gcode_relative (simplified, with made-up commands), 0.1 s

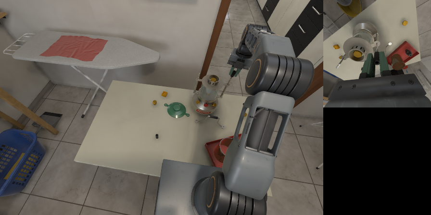R 615 -91 305, 0 0 -100, -33 -94 0, 15. Base. Camera 10 177 812, 56 8 -83, 15 -99 0

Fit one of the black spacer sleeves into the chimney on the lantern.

G91 G1 X0.0 Y0.1 Z-2.3 A0.0 B0.0 C0.0 S0.5
